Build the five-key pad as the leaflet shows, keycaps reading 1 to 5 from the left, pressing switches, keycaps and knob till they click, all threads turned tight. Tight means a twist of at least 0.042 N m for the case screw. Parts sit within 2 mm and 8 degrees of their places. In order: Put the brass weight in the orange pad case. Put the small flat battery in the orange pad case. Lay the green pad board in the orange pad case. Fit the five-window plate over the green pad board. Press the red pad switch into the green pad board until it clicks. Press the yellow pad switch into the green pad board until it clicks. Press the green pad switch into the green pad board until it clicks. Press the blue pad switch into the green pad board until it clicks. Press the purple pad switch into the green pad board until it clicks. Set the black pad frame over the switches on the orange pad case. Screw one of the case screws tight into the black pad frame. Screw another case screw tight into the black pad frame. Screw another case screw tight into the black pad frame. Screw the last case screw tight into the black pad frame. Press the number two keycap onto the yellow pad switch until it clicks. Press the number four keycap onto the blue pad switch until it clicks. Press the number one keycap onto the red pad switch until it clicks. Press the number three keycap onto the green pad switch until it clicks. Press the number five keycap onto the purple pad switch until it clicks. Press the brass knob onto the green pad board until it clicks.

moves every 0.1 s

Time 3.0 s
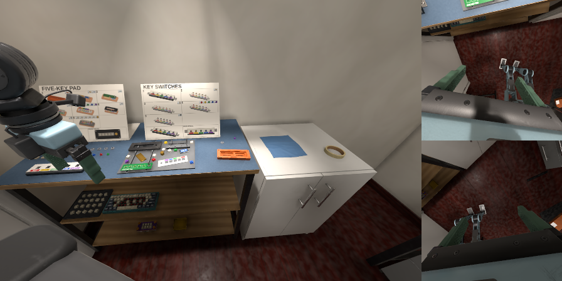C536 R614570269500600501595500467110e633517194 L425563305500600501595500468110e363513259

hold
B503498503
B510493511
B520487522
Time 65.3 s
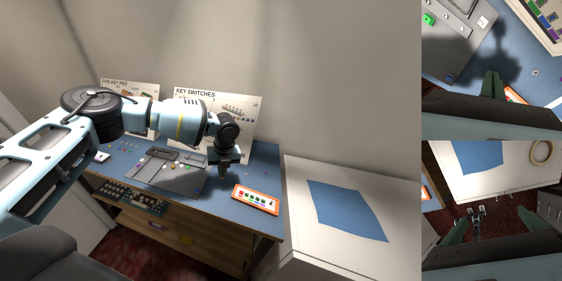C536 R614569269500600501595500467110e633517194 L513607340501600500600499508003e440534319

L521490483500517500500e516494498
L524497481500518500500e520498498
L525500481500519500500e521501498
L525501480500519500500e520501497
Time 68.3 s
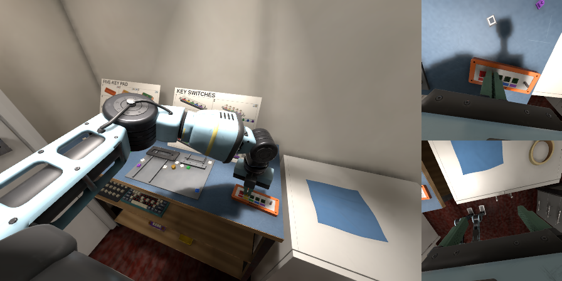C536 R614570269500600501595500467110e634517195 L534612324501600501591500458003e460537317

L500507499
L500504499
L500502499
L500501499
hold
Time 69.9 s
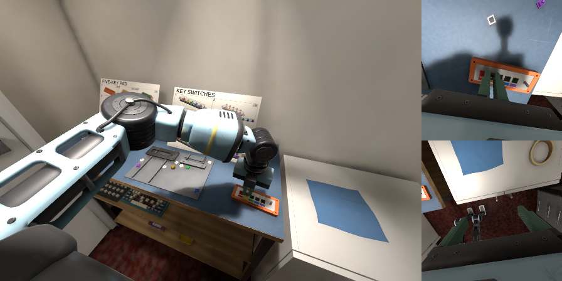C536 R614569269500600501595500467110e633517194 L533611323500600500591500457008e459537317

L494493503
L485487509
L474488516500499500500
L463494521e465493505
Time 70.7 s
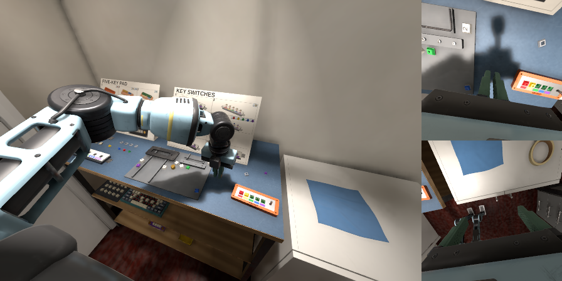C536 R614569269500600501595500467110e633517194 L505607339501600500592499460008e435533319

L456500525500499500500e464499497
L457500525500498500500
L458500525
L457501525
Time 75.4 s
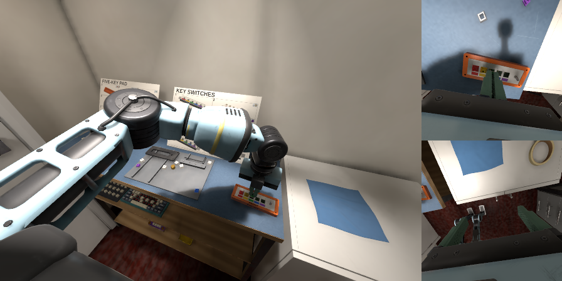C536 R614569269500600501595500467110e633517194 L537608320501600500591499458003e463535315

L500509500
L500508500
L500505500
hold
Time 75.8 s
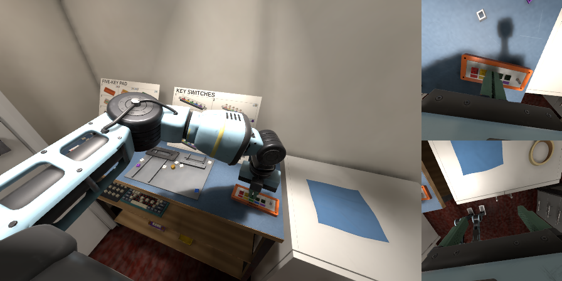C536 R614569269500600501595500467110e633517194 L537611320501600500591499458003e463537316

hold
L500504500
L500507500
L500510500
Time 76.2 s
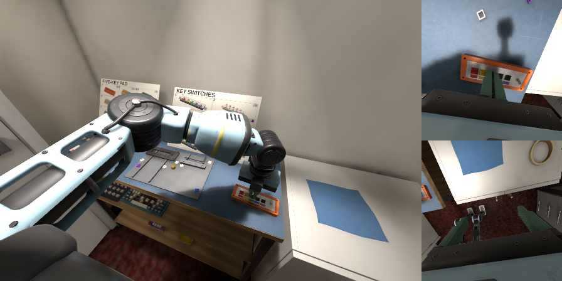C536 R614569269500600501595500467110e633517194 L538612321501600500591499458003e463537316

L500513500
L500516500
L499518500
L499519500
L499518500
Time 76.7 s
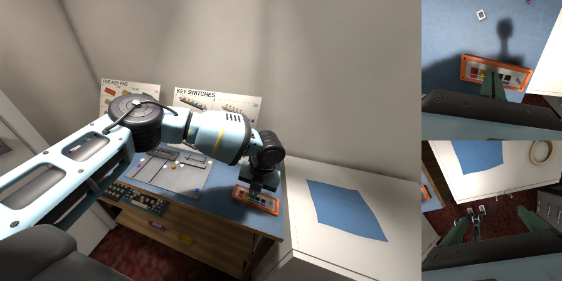C536 R614569269500600501595500467110e634517195 L538612321502600501591499458003e463537316

L499513500
L500508500
L500505500
L500503500
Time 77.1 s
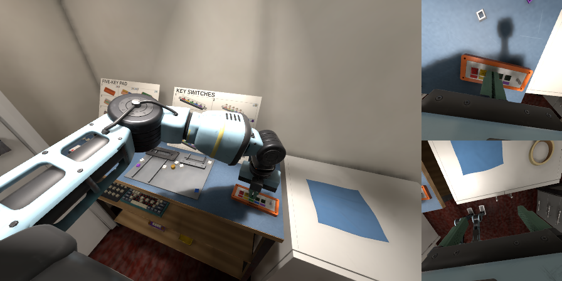C536 R614569269500600501595500467110e633517194 L537611320501600500591499458003e463537316

L500502500
hold
hold
L500502500500500500510
L500502500500500501506
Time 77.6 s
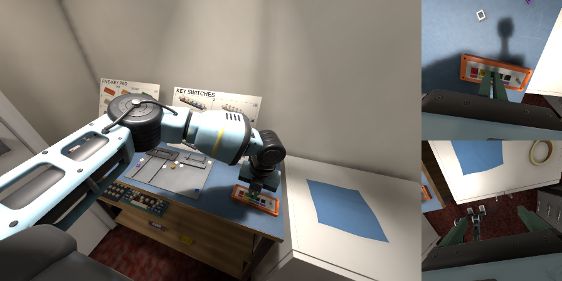C536 R614569269500600501595500467110e633517194 L538611320501600500591499458012e463537316

hold
hold
L499501500
L499498500
L494494501500499500500
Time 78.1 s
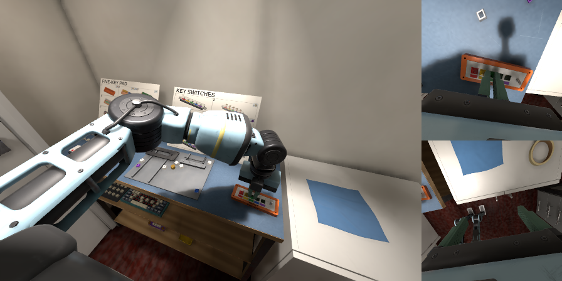C536 R614569269500600501595500467110e633517194 L537611320500600500591500458008e463537315

L484490502500497499500e483490504
L472491504500494500500e473486505
L461495507500492500500e464488506
L456497508500490500500
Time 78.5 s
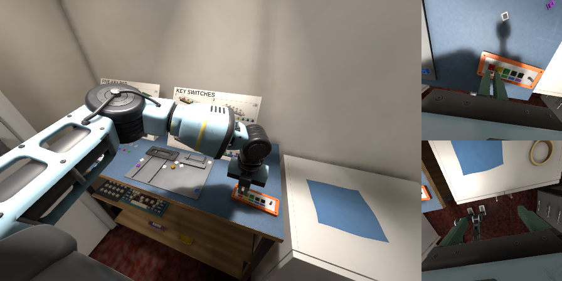C536 R614569269500600501595500467110e633517194 L526608322501600501594499465008e452532318

L454500507499489500500
L455500507500490500500
L454500507500490500500
L454500507500490500500e458495497
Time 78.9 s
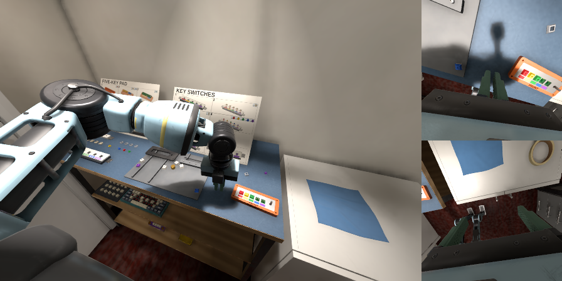C536 R614569269500600501595500467110e633517194 L506607325501600501598499481008e432531319

L456501507500490501500e460495494
L463502505500492501500e467500495
L474506503499496500500e477503496
L486506502499498500500
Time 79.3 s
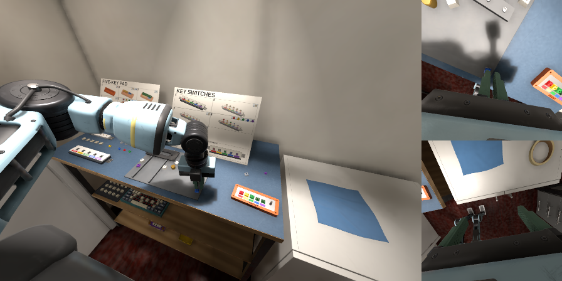C536 R614569269500600501595500467110e633517194 L490609328501600500600499492008e417531317

hold
hold
hold
hold
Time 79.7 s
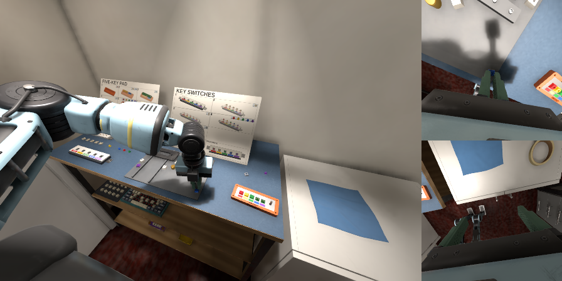C536 R614569269500600501595500467110e633517194 L488610328501600500600499493008e416531316

L500501501500501500500
L500502502
L500505501
L500507500
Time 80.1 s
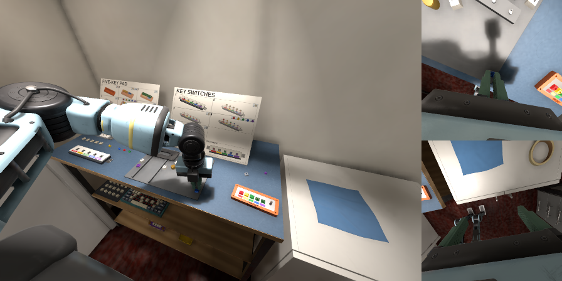C536 R614569269500600501595500467110e633517194 L488611329501600500600499492008e416531317

L500507500
L500506500
hold
hold
L500502500500500500497
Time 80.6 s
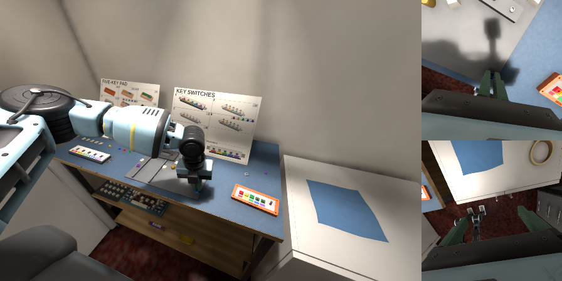C536 R614569269500600501595500467110e633517194 L488613329501600500600499492008e416533317

hold
hold
hold
L500501500
L500499500500500500497
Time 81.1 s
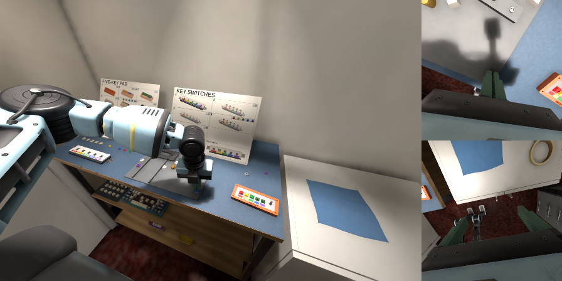C536 R614569269500600501595500467110e633517194 L488613329501600500600499492003e416533317

L501495500500501500500
L506483499500503500500
L515475497500505500505
L531481495500507501500e528490504
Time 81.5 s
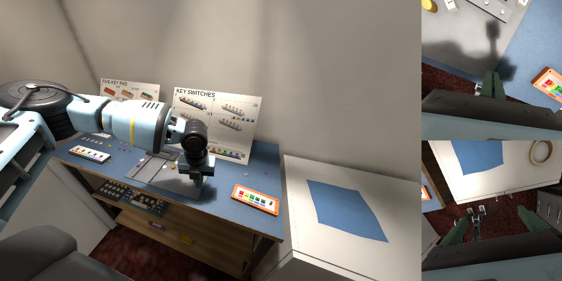C536 R614569269500600501595500467110e633517194 L492606328501600500599499488003e418530317

L545491492500508501500e543494506
L552497491500510500500e549498505
L552500491500510499500e548501503
L552500491500510499500
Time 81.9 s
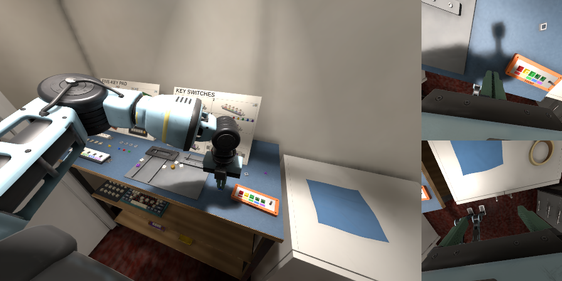C536 R614569269500600501595500467110e633517194 L513604324501600500597499474003e439528318

L551500492500510500500
L551501492500509500500
L549502491500508499500e547508491
L538504493501506499500e535506491
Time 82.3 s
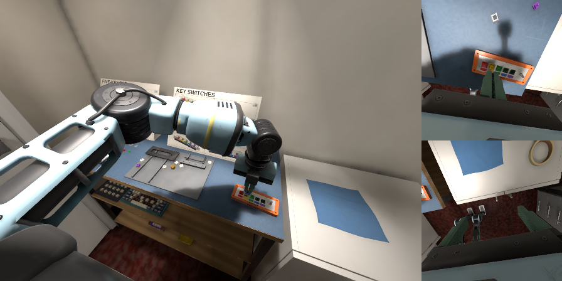C536 R614569269500600501595500467110e633517194 L535604320500600499592499461003e460532316

L525506496501504499500e523505493
L512505498e512506497
L503501500500501500500e503502499
hold
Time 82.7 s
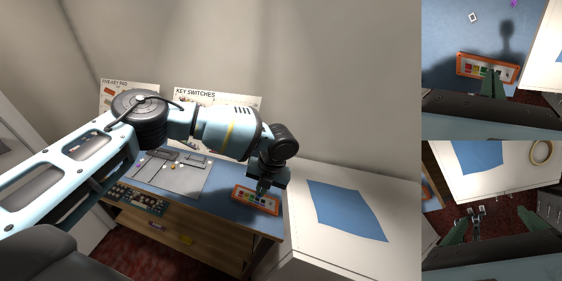C536 R614569269500600501595500467110e633517194 L542606319501600500590499457003e467534314

L500500500
L500501500
L500504500
L500508500
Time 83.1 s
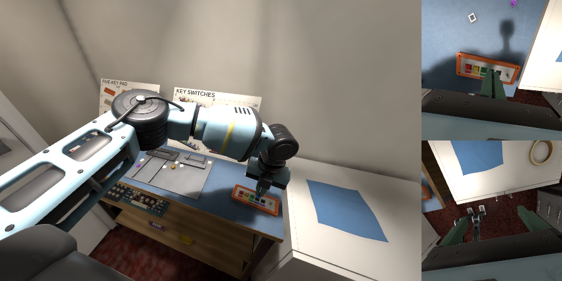C536 R614569269500600501595500467110e633517194 L542607319501600500590499457003e467535314

L500511500
L500511500
L500509500
L500506500
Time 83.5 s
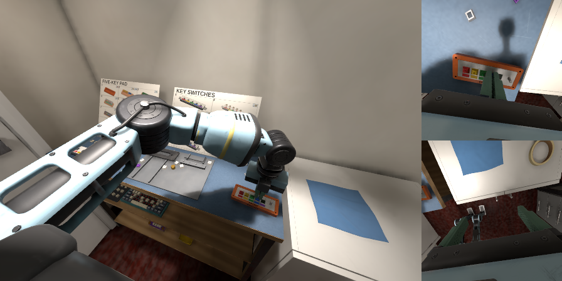C536 R614569269500600501595500467110e633517194 L542611319501600500590499457003e468537314

L500504500
L500502500
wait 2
L500505500
L500508500
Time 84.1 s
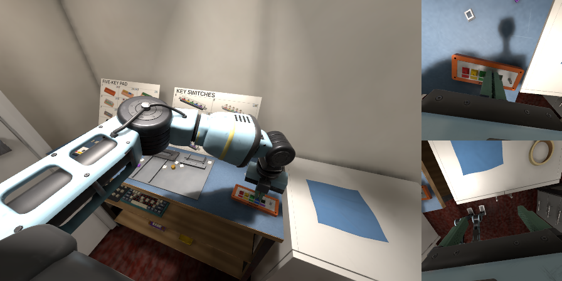C536 R614569269500600501595500467110e633517194 L542612319501600500590499457003e468538314

L500510500
L499513500
L499516500
L499518500
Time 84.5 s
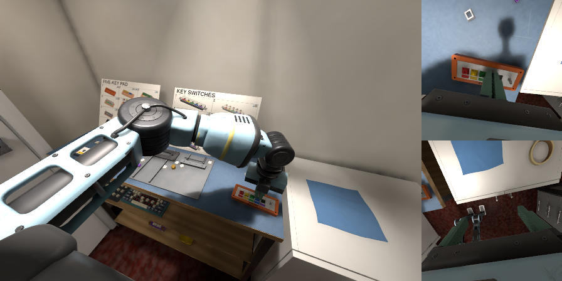C536 R614569269500600501595500467110e634517195 L543612320501600500590499457003e468538315

hold
hold
L499513500
L499508500
L499505500
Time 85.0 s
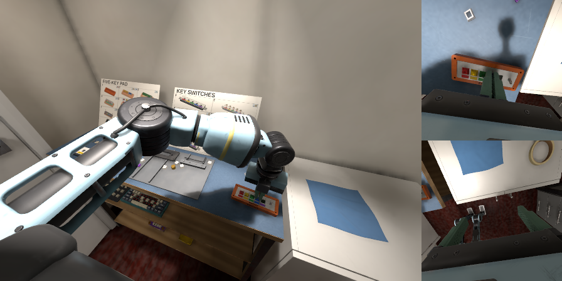C536 R614569269500600501595500467110e633517194 L542612319501600500590499457003e468538314

L500502500e501496499
Le501497499
hold
hold
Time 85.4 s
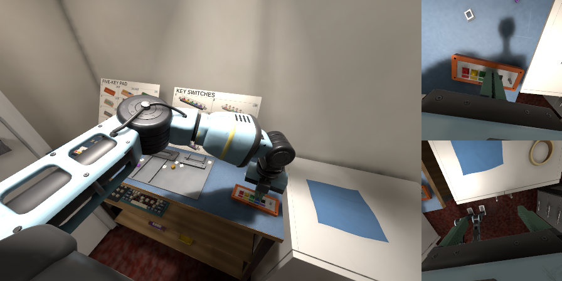C536 R614569269500600501595500467110e633517194 L542612319501600500590499457003e468537314

hold
L500502500500500500510
L500502500500500500506
hold
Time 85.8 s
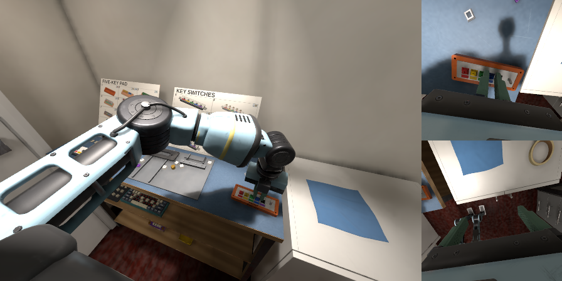C536 R614569269500600501595500467110e633517194 L542612319501600500590499457008e468537314

hold
L499501500
L499498500
L493494502500499500500
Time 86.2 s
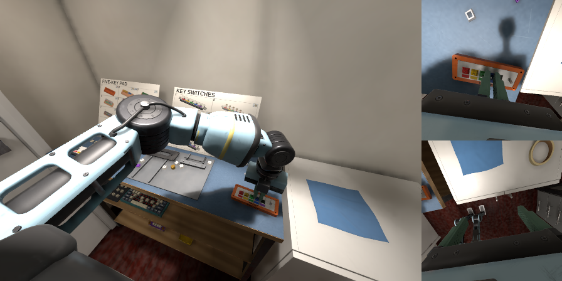C536 R614569269500600501595500467110e633517194 L542611319501600500590499457008e467537314

L482488506500498500500
L469488511500496500500
L457493514500495500500e460488509
L451498516500495500500
